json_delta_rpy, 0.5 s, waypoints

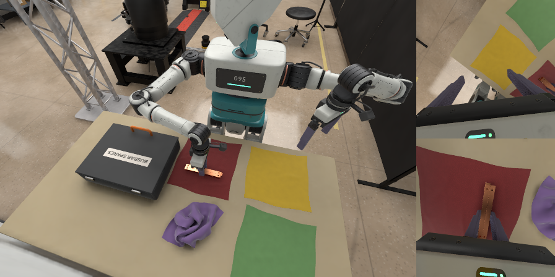R 443 -88 22, 0 0 -100, 100 -1 0, 27. L 306 317 217, 0 0 -100, 73 -68 0, 128. Base. Camera 822 53 780, -58 -17 -79, -26 97 -2

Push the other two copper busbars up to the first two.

{"right": {"position": {"x": -0.1, "y": -0.1, "z": 0.0}, "grip": 0.31}, "left": {"position": {"x": 0.0, "y": -0.1, "z": 0.1}}}
